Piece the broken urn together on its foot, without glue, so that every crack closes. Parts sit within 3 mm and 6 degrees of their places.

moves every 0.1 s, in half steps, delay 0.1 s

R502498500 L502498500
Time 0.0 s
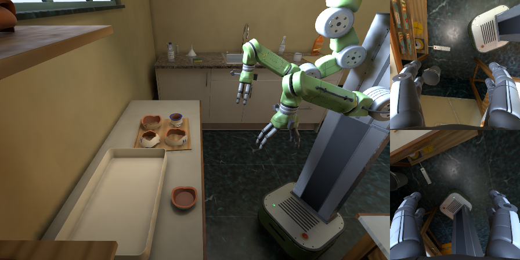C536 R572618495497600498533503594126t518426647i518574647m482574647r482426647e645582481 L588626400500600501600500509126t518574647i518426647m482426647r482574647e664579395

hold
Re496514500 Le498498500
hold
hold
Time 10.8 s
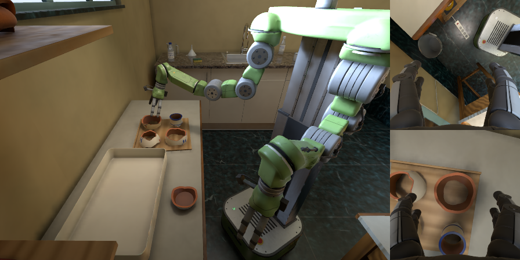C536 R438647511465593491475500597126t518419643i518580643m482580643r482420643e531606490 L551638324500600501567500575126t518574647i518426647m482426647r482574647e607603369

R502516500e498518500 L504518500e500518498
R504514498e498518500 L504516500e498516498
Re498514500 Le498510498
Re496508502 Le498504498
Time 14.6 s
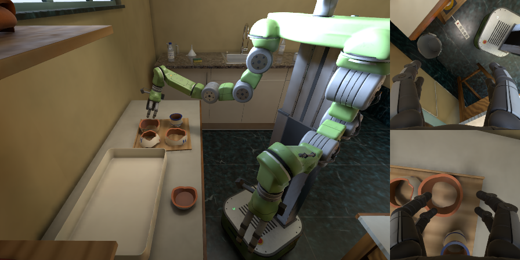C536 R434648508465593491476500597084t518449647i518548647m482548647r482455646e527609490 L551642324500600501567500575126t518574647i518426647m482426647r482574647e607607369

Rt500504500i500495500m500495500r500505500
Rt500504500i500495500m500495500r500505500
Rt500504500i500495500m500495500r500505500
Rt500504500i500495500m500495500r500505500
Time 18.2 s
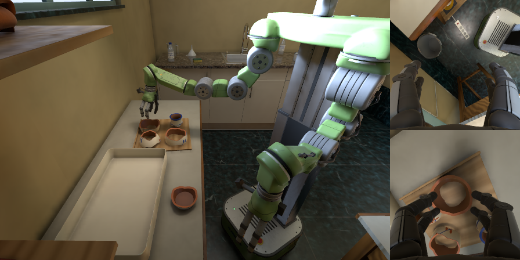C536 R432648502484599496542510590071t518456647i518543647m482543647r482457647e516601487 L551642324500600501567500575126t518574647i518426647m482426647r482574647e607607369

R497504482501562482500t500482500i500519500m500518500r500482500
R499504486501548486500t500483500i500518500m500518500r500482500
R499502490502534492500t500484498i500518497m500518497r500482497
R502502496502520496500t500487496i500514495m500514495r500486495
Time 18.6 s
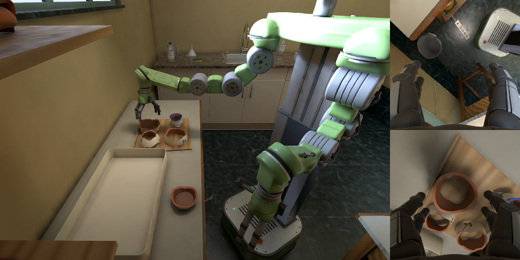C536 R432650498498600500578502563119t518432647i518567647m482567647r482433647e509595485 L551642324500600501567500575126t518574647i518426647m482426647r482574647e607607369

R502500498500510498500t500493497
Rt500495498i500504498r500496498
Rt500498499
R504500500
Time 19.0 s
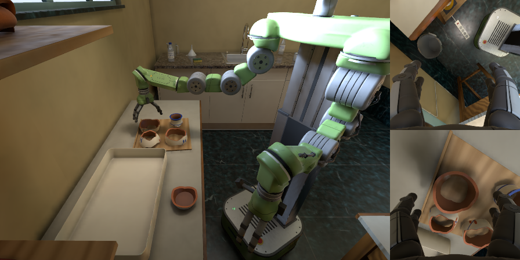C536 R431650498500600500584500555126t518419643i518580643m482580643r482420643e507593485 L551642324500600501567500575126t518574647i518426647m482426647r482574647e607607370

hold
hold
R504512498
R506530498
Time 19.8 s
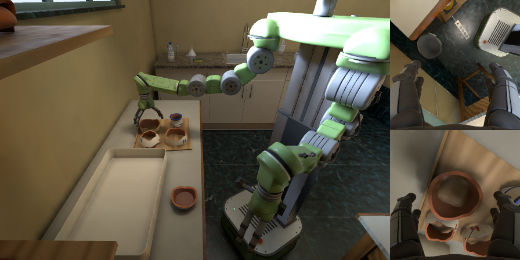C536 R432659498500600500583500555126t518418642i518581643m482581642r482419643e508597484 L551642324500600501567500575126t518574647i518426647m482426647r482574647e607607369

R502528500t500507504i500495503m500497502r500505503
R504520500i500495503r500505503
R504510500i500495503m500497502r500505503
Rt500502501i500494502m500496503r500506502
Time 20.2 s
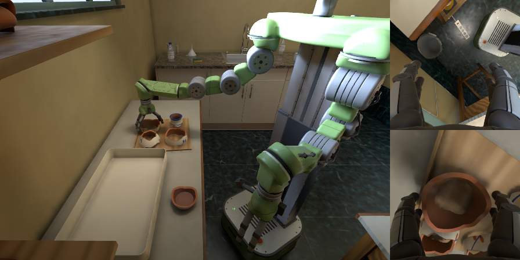C536 R432667498500600500583500555126t518424646i518577645m482579644r482423645e508600484 L551642324500600501567500575126t518574647i518426647m482426647r482574647e607607369

Ri500494501m500496502r500506501
Rt500502500m500495502
Rt500503500i500495500m500494501r500499500
Rt500503500i500496500r500498500
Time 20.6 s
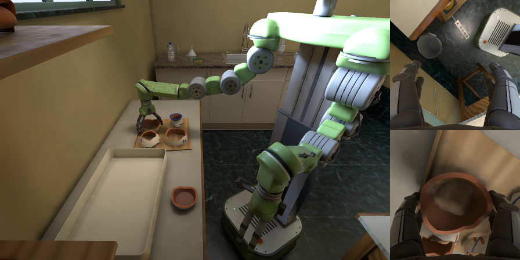C536 R432668497500600500583500555125t518428647i518569647m482573646r482428646e508600484 L551642324500600501567500575126t518574647i518426647m482426647r482574647e607607369

Rt500504500i500496500m500495500
Rt500504500i500496500m500495500
Rt500504500i500496500m500495500
Rt500503500i500501500m500495500
Rt500498500i500499500m500499500r500501500
Rt500508502i500485502m500487502r500516504
R502496500t500521503i500465502m500470503r500534506
R502478500t500533502i500453498m500454499r500548504
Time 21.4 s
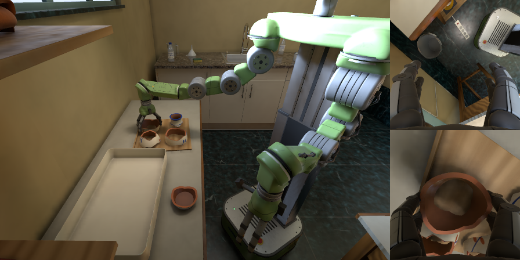C536 R432667498500600500583500555111t518434647i518561647m482563647r482431647e508600484 L551642324500600501567500575126t518574647i518426647m482426647r482574647e607607369

R504456498
R506428494i500455498m500455499r500542503
R509410487
R509416485t499529502r500540503
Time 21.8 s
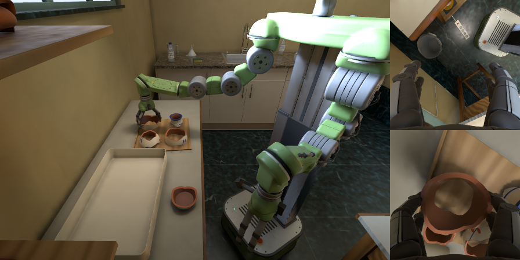C536 R432658497500600500583500555108t519436647i518561647m482562647r482435648e509599484 L551642324500600500567500575126t518574647i518426647m482426647r482574647e607607369

R507440486
R506468492
hold
hold
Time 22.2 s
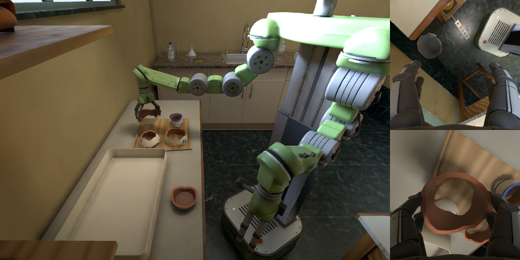C536 R433647495500600500583500555108t519436647i518561647m482562647r482435648e509595483 L551642324500600501567500575126t518574647i518426647m482426647r482574647e607607369

hold
R517496475500506500500
R529496446500510500500
R543496415500518500500 L504500498
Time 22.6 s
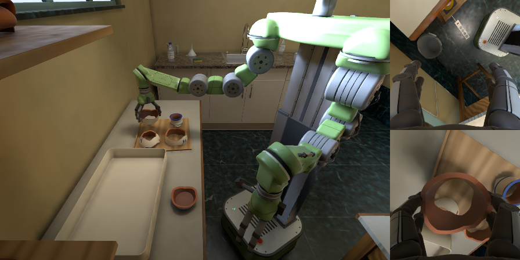C536 R435647492500600500585500553108t519436647i518561647m482562647r482435648e510595482 L551642324500600500567500575126t518574647i518426647m482426647r482574647e607607370

R552494395500524500500
R558496385500530500500
R558496385500532498500r501539503
R558496385500536498500
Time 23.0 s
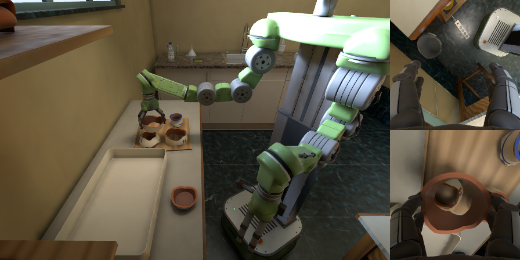C536 R445647470499600500593501537108t519436647i518561647m482562647r482435648e519603473 L551642324500600501567500575126t518574647i518426647m482426647r482574647e607607369

R556496385500538498500e535516452
R556498385498540500500
R557498383498540500500
R558498385500540498500
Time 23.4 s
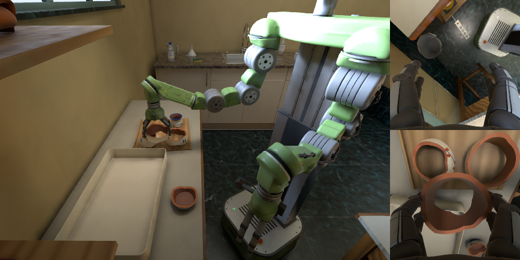C536 R456647446499600500600501510108t519436647i518561647m482562647r482435648e527608463 L551643324500600501567500575126t518574647i518426647m482426647r482574647e607607369

R558496387500542498500
R556498387498542500500
R556500387498540500500i501454498m501454499r501538503
R556500387498540500500
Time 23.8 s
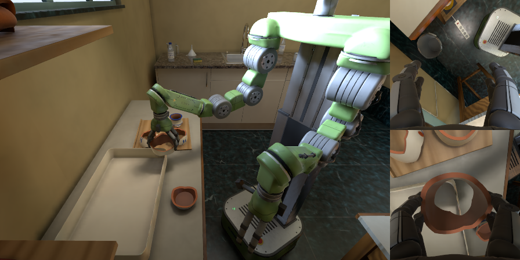C536 R468647422499600501598501479108t519436647i518560647m482562647r482435648e533611453 L551643324500600501567500575126t518574647i518426647m482426647r482574647e607607369

R556502387498540500500
R556506387498538500500
R556508389498534498500
R556512389498532498500
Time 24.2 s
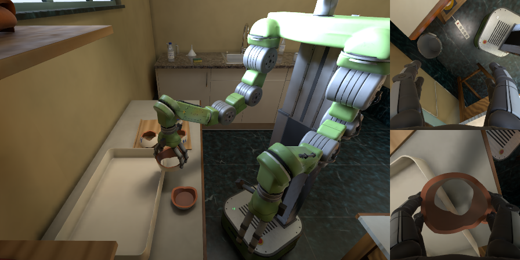C536 R479648398499600501588501453108t519436647i518560647m482562647r482435648e537614442 L551643324500600501567500575126t518574647i518426647m482426647r482574647e607607369

R556516389498530500500i501454498m501454499r501538503
R552524397500524500500i501454498m501454499r501537503
R545532411498516500500i501454498m501454499r501537503
R531534440498508500500i501454498m501454499r501537503
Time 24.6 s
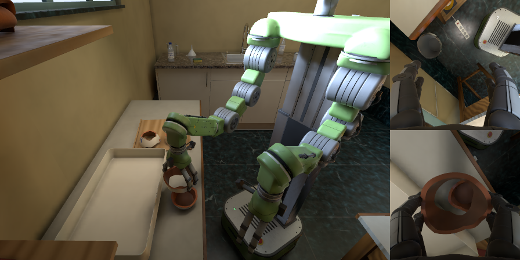C536 R490653375500600501577501436108t519436647i518560647m482562647r482435648e539616430 L551643324500600501567500575126t518574647i518426647m482426647r482574647e607607370

R516532471i501454498m501454499r501537503
R506522494i501454498m501454499r501537503
R500512504i501454498m501454499r501537503
Ri501454498m501454499r501537503
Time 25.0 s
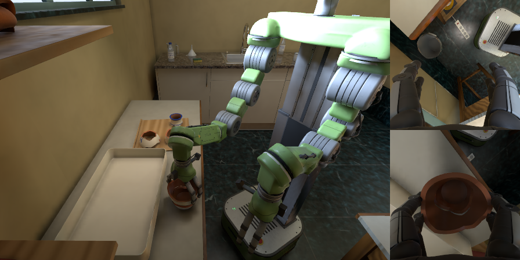C536 R493659369500600501576501435108t519436647i518560647m482562647r482435648e541618426 L551643323500600501567500575126t518574647i518426647m482426647r482574647e607607370

Ri501454498m501454499r502537503
Ri501454498m501454499r502537503
Ri501454498m501454499r502537503
Ri502454498m502454499r502536503
Rt498529502i502454498m502454499r502536503
Ri502454498m502454499r502536503
R500498506i502454498m502454499r502536504
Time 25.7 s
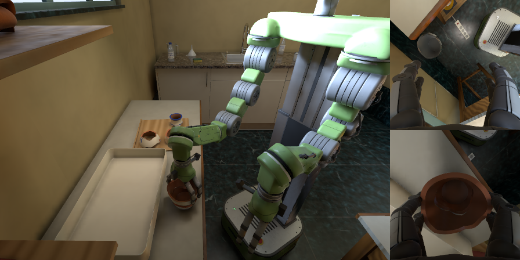C536 R493660369500600500576500435108t519436647i518560647m482562647r482435648e541618426 L551643324500600501567500575126t518574647i518426647m482426647r482574647e607607369

Ri502454498m502454499r502536504
Ri502454498m502454499r502536504
Ri502454498m502454499r502536504
Ri502454498m502454499r502536504
R502500502i502454498m502454499r502536504
R504506502498502502500i502454498m502454499r502536504
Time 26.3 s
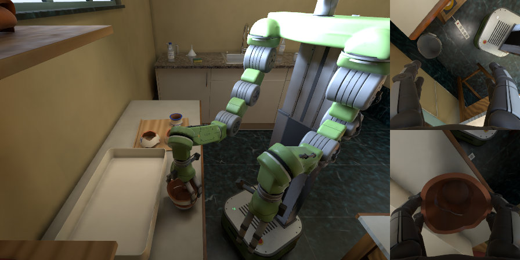C536 R493660369500600500576500435108t518436647i518560647m482562647r482435648e541618426 L551643324500600501567500575126t518574647i518426647m482426647r482574647e607607369

R504512502i502454498m502454499r502536504
R504510502i502454498m502454499r502536504
R502506502i502454498m502454499r502536504
R502504504i502454498m502454499r502536504
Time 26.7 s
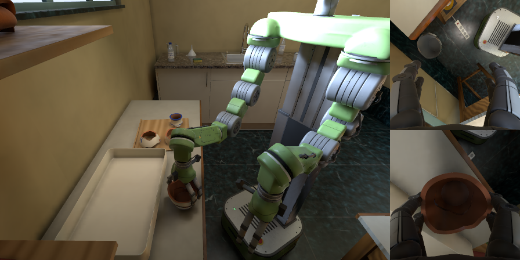C536 R493662369499600500575501434108t518436647i518560647m482562647r482435648e541619427 L551643324500600501567500575126t518574647i518426647m482426647r482574647e607607369

R502504504i502454498m502454499r502536504
Ri502453498m502454499r502536504
R500498502t499530502i502453498m502454499r502536504
Ri502453498m502454499r502535504
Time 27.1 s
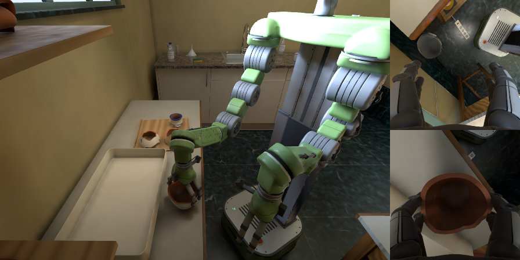C536 R493663369499600500575501434108t519436647i518560647m482562647r482435648e542620427 L551643324500600501567500575126t518574647i518426647m482426647r482574647e607607369

Ri502453498m502454499r502535504
Rt499518503i501471502m501472502r501521504
Rt500503500i500495501m500495501r500504501
R502498502t500499500i500501500m500501500r500500501
Rt500499500i500501500m500501500r500500501
R502498502t500499501i500501501m500501501r500500502
Rt500499501i500501501m500501501
Rt500494500i500509500m500508500r500495498
Rt500490497i500516496m500515496r500487493
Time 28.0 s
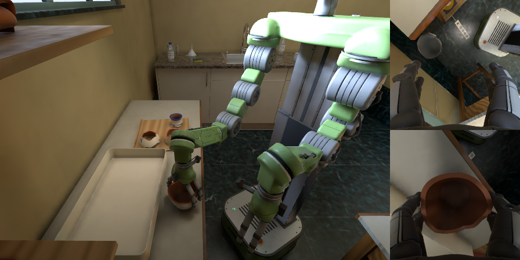C536 R493663369499600500575501434118t519431647i518566647m482567647r482428648e542620427 L551643324500600501567500575126t518574647i518426647m482426647r482574647e607607369

Rt500489496i500518495m500517495r500484491
Ri500508497m500508497r500490495
Rt500497498i500501499m500501499r500499499
Rr500504502
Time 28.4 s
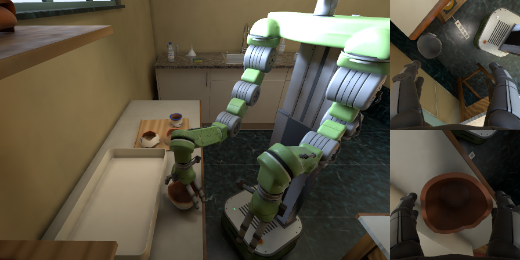C536 R493663369499600500575501434126t519420644i518582643m482582643r482415640e542620427 L551643324500600501567500575126t518574647i518426647m482426647r482574647e607607369

Rr500505503
hold
Rr500502501
hold
hold
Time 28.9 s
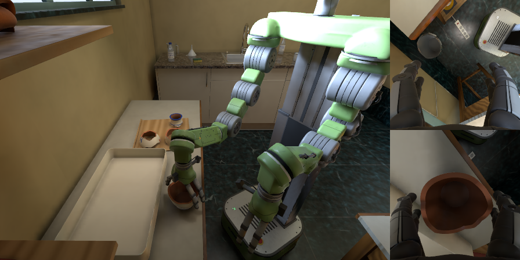C536 R493663369499600500575501434126t519420643i518580643m482580643r482420643e542620427 L551643324500600501567500575126t518574647i518426647m482426647r482574647e607607369

R502472502
R502446506
R499434516500494500500
R498436528500490500500
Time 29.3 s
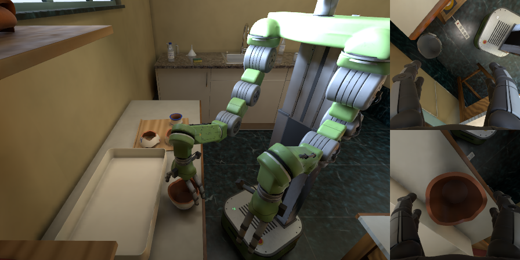C536 R493657370499600499576501435126t519420643i518580643m482580643r482420643e541618427 L551643323500600501567500575126t518574647i518426647m482426647r482574647e607607369

R498440538500484502500t500502501i500498501m500498501r500502501
R496458564502470504500t500503501i500494502m500494502r500505502
R491480597504452506500t500501501i500498501m500498501r500501501
R490492609504440508500t500503501i500494502m500494502r500505502
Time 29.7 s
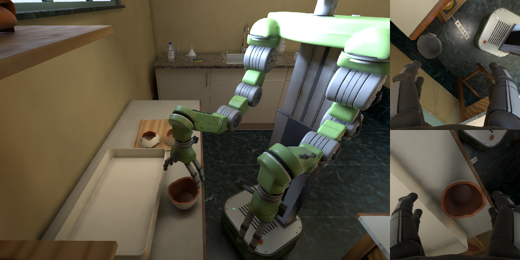C536 R492646380497600500586503449126t519422644i518577644m482577644r482423644e542614431 L551643323500600501567500575126t518574647i518426647m482426647r482574647e607607369

R490496609505434510500t500509504i500486505m500486505r500514505
R490498605507432510500t499500500i500501500m500501500r500501501
R492500599509430510500t500497499r500495498
R491500595511430509500
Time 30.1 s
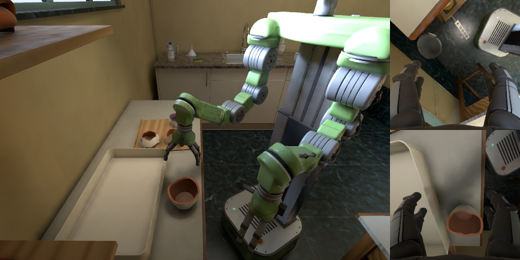C536 R490646402490600499599510494126t518425646i518572647m482572647r482428647e549615446 L551642324500600501567500575126t518574647i518426647m482426647r482574647e607607369

R493498595511428511500
R493498595513428511500
R493500593515430511500
R493500593515430509500
